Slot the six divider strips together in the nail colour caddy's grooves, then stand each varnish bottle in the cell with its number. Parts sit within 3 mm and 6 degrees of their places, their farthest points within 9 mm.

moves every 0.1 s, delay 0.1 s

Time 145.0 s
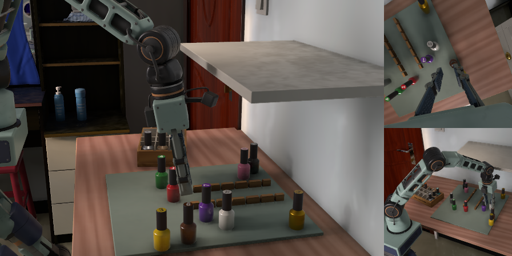C517 R496603470516599500503500400034e411494497

R502505493
hold
hold
hold
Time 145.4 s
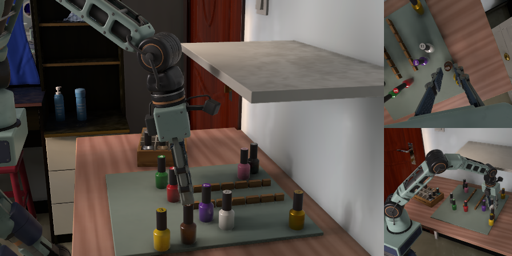C517 R496604469517599500503499400034e412495496

hold
hold
R500500501
hold
R500500501
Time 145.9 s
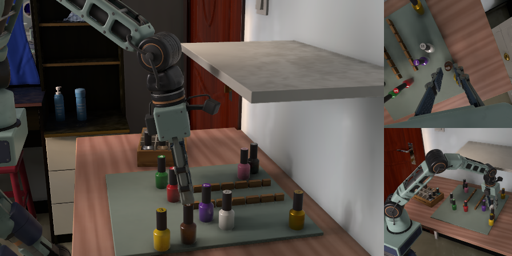C517 R496604469517599500503499400034e412495496

hold
hold
R500506500
R501513500
R501517500501501500500
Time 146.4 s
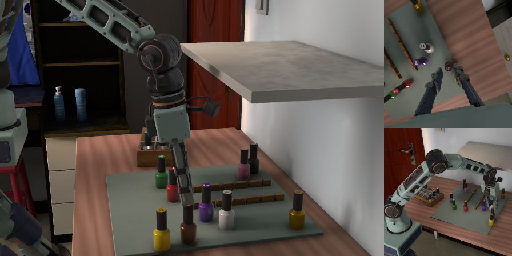C517 R497607469517599500503499400034e413496496

R501517500
R501513500500500500500
R501507500
R500504500
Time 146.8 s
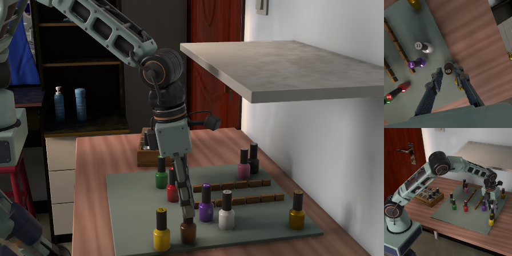C517 R497612469517599500502500400034e415498494

hold
R500500500
R500499500500500500481
hold
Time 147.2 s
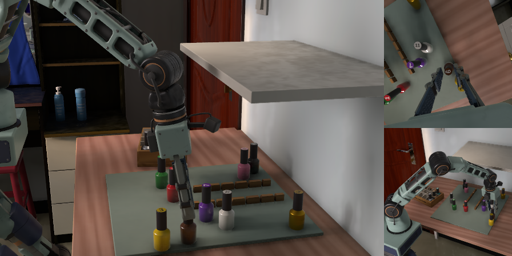C517 R497612469517599500502500400032e415498494

hold
hold
R500500500500500500491
hold
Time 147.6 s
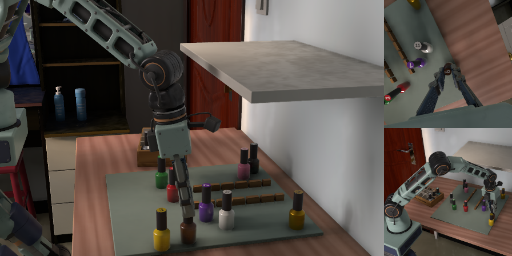C517 R497612469517599500502500400020e415498494

hold
R500493500
R500485500
R499481503
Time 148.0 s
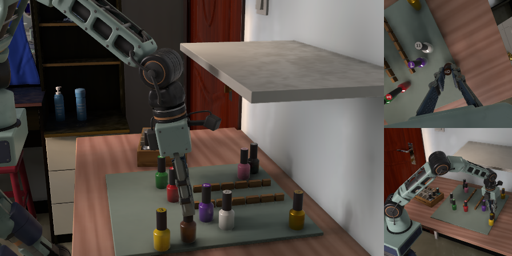C517 R497609469516599500502500400020e414497495

R497482507500499500500
R491485520500496501500
R486488532500494502500
R481491543500493502500e486480518
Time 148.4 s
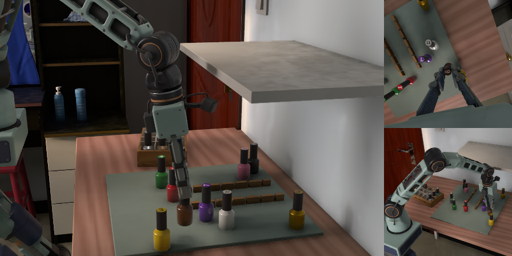C517 R493603477516599501507499400020e410491500

R478492548500492503500e485480519
R476494548500491504500
R477495549500491504500
R477496549500491504500
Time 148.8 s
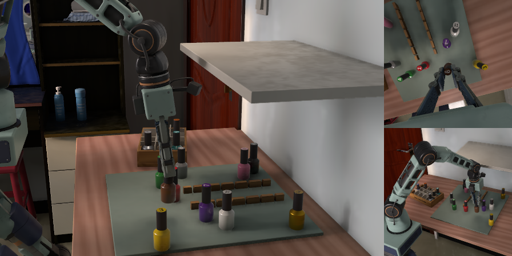C517 R484600498511599501520499402020e404482510

R478495547500491504500
R479495549500490504500
R480495550499490504500
R484495550499490503500
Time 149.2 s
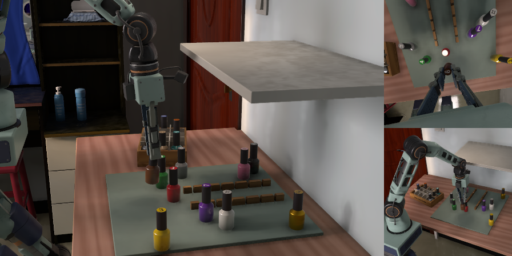C517 R474598519506600501534499406020e400476520

R488495551500490503500
R492494552500490502500e499496514
R496493551500491501500e500497512
R499492552501491500500e502498512
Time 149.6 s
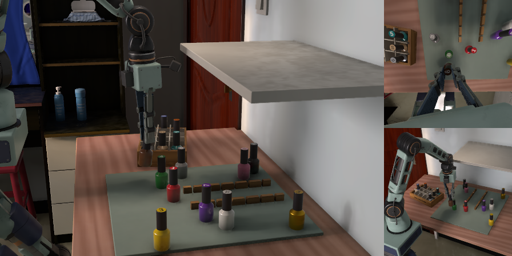C517 R471595544503600501549499413020e399474528

R502491552502490499500e504499511
R505489552502490498500e505500510
R507487551502491498500
R507484549503492497500
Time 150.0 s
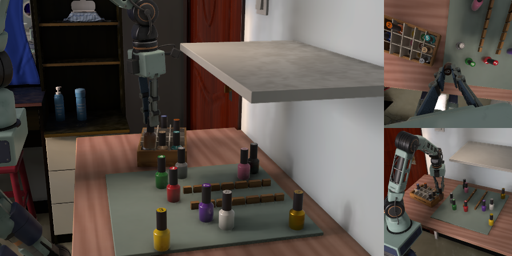C517 R473591564505600503559499419020e401474533

R507481549503492497500
R507480547503492497500
R508483543503493497500
R506493536504494497500
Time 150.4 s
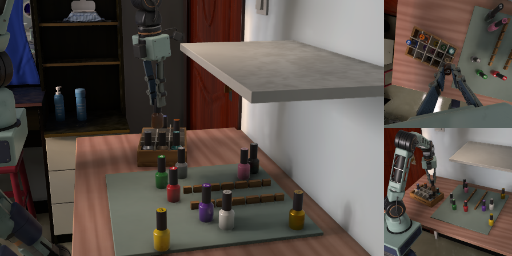C517 R476582586510599508569499428020e404474537

R504505527503495497500
R503520518502497498500
R502531511502498499500
R501529505
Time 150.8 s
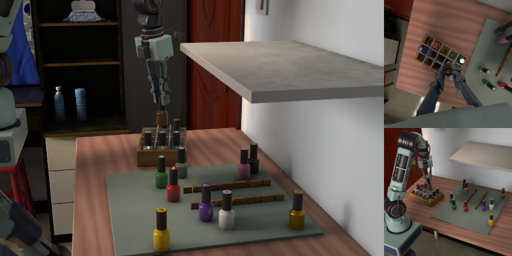C517 R478592594511599512572500431020e410477538

R500519502
R500509500
R500503499
hold
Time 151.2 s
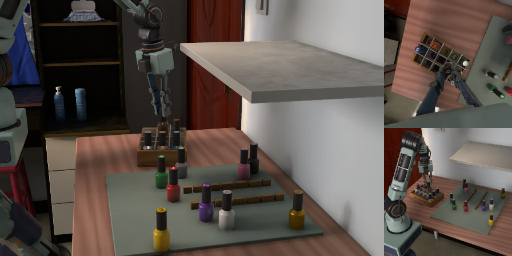C517 R478596594511599512572500431020e413479539

hold
R499503500e502502498
R499508499e505503498
R499515499e508504500
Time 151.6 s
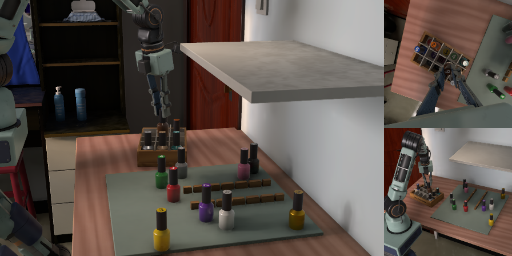C517 R477598593512599512572500431020e414479538

R499521500e511506501
R500522501e512507502
R500520500e511507502
R500515500
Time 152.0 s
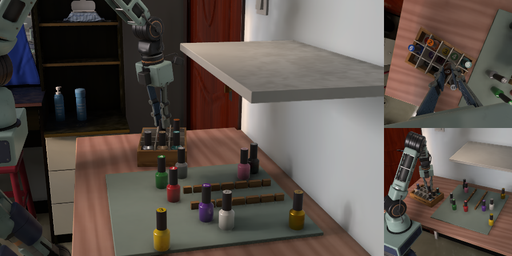C517 R477608594511599512572500431020e420483539

R500512499
R500507499
R500505500500500499510
R500502500500500499507
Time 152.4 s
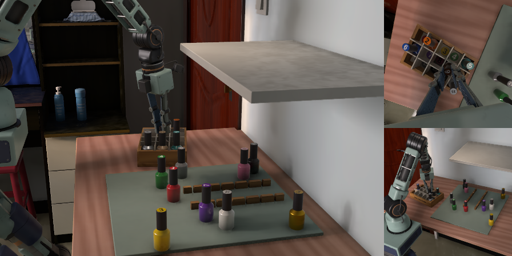C517 R477611593512599512572500431022e421484540

R499500500
hold
hold
hold
R500493500
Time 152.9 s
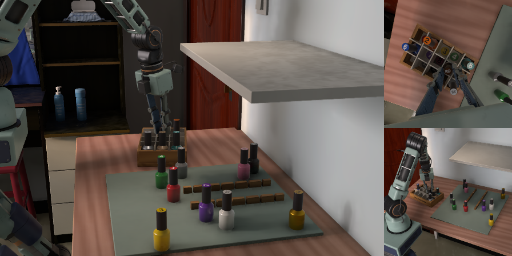C517 R477611593512599512572499431027e421484540

R500485500
R501480498
R502480494500500500508
R505485481502501499500
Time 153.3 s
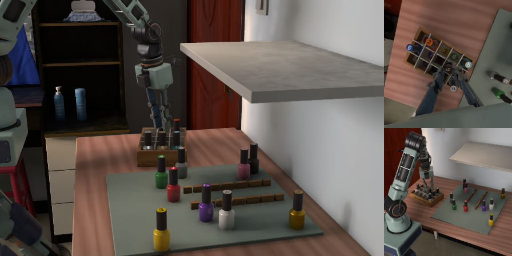C517 R477604593513599512572499431028e417481538

R510490468503501497500
R514495457504502496500
R516498453505502496500
R518501451505502495500
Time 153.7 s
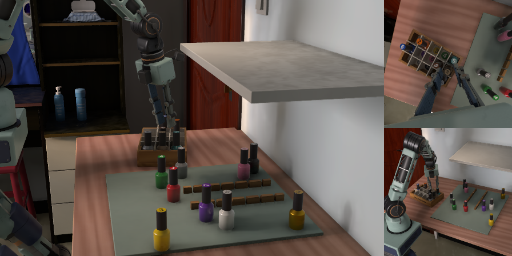C517 R482600578517597516571499429035e411479528

R520501451505502495500e493507464
R520500452505502495500e495510462
R522500451505502494500
R524500453505501494500
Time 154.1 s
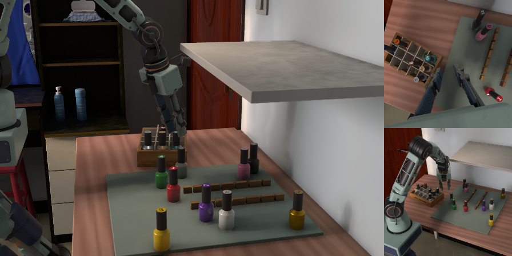C517 R490600557525594523569500427035e408483512

R525500453506501494500
R525501454506502493500
R527502454506502492500
R527503457507502492500
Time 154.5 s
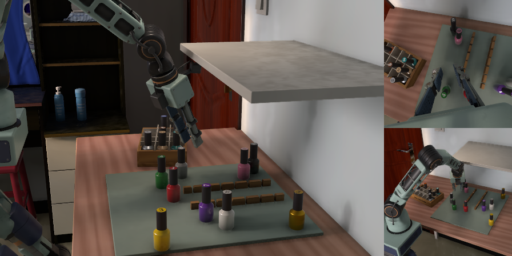C517 R501601536534589531567500426035e406493494

R527504457507503492500
R528505456507504491500
R529507458507505490500
R530507459507506490500
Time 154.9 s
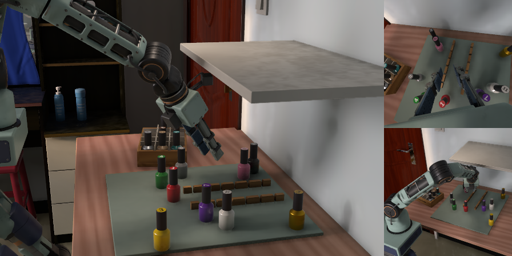C517 R513603518546580539564501423035e404509478

R532506459507506490500
R533504460506507491500
R534502461505508492500
R536499464504509494500
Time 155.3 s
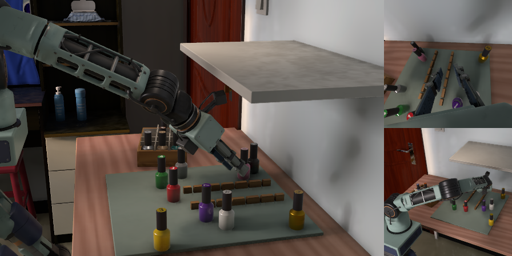C517 R527605500559569542557500418035e405526469

R538497465502510495500
R538495468501510497500
R536495473500510499500
R528498482499508500500
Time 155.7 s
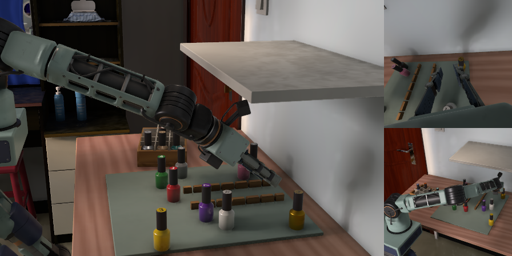C517 R545604484569564534544501410035e414533471

R518501492499505500500
R509501497
hold
hold
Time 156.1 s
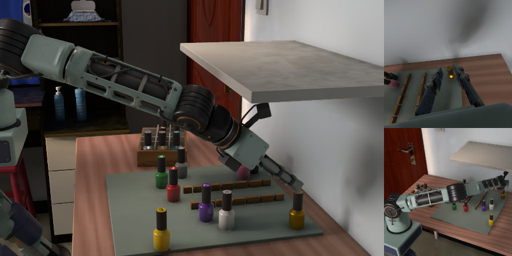C517 R550604482570564531540500408035e418534473

hold
R504507502
R508514503
R511519505
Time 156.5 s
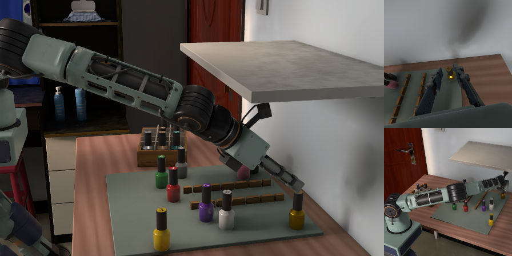C517 R552607482570564531540500408035e420536474

R511519505500500499500
R508515504
R505509502
hold
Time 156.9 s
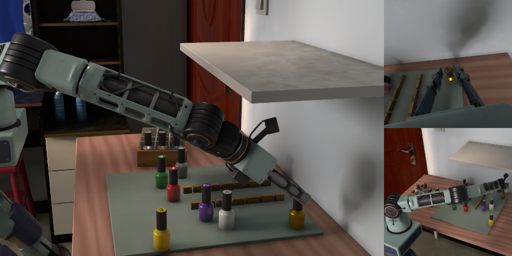C517 R556613484571563531540500409035e424542475

hold
R500499500500500500480
hold
hold
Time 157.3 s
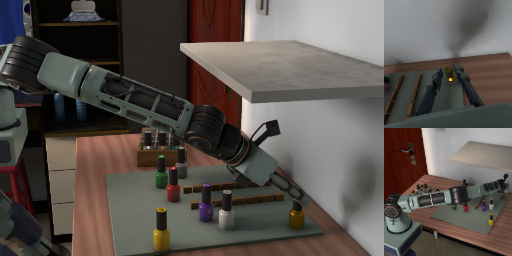C517 R556613484571563531540500409028e424542475

R500500500
R500500500500500500491
hold
hold
